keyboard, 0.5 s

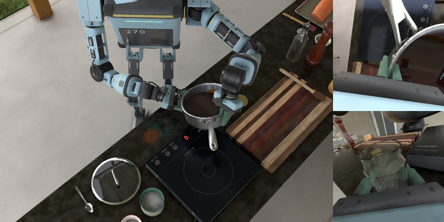R 101 1371 889, 96 22 -17, -17 0 -99, 77. L 224 1191 680, -12 91 -40, -63 25 74, 7. Camera 1421, 0 85 52, 100 0 0

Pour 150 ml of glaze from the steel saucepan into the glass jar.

R> x10 L> d1 r2 w11 k3 e2 l3 x7
